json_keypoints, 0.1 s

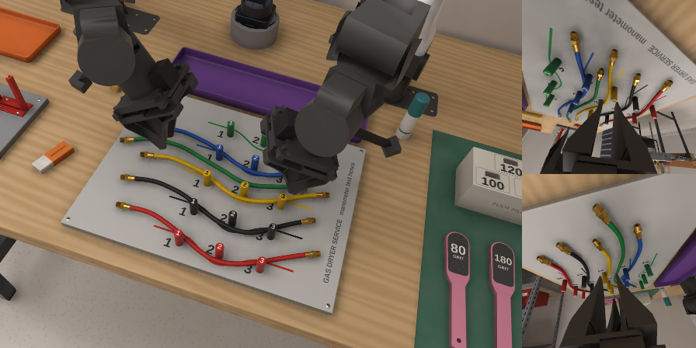R 380 -29 867, 0 56 -83, -100 1 0, 23. L 386 181 865, 15 -42 -89, 93 36 -1, 20. Camera 751 188 1372, -58 -9 -81, -29 95 10
{"right": {"points": [379.5, -95.8, 966.2, 401.0, -29.1, 866.5, 358.4, -28.8, 866.6]}, "left": {"points": [367.6, 231.1, 971.8, 404.9, 187.7, 864.4, 367.2, 173.4, 864.7]}}

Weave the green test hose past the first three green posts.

{"right": {"points": [361.9, -118.1, 957.4, 379.5, -47.9, 859.4, 337.1, -49.9, 859.5]}, "left": {"points": [352.4, 209.4, 966.0, 391.0, 170.3, 857.4, 353.9, 155.3, 857.0]}}
